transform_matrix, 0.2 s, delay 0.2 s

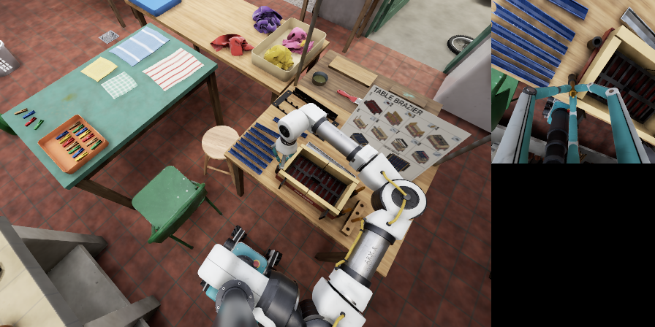R 519 100 118, 2 -2 -100, -13 -99 2, 8, tips 0 -10 198, 8 5 199, -10 5 199. Base. Camera 106 28 970, 34 22 -91, 53 -85 0
matrix: 0.992 -0.127 0.019 0.519 -0.126 -0.992 -0.023 0.100 0.022 0.021 -1.000 0.118; gripper: 0.008; thumb: 0.000 -0.010 0.198; index: 0.008 0.005 0.199; middle: -0.010 0.005 0.199
base: 0.000 0.000 0.000

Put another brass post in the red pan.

matrix: 0.992 -0.127 0.019 0.520 -0.127 -0.992 -0.023 0.100 0.022 0.020 -1.000 0.117; gripper: 0.013; thumb: 0.000 -0.014 0.198; index: 0.010 0.006 0.199; middle: -0.011 0.007 0.199
